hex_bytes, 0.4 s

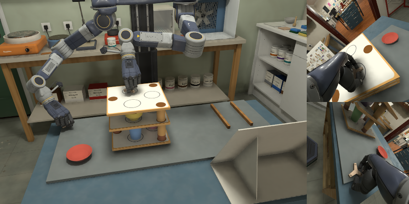R -443 638 943, 1 100 0, 87 -1 -50, 16, tips 17 26 106, 18 69 107, 6 44 74, -10 41 66, -21 39 59. L -123 458 931, 0 100 -1, -18 1 98, 3, tips 18 -33 106, 19 -58 109, 6 -45 65, -10 -41 58, -22 -41 53. Base. Camera 649, -2 48 88, 100 3 0

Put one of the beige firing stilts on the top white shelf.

7FF802816800800800E767FF8348008007BF8008008008008008008008008008007FF80C7FF800800800FC57F482A8197F57C981E800800800800800800800800800800800800
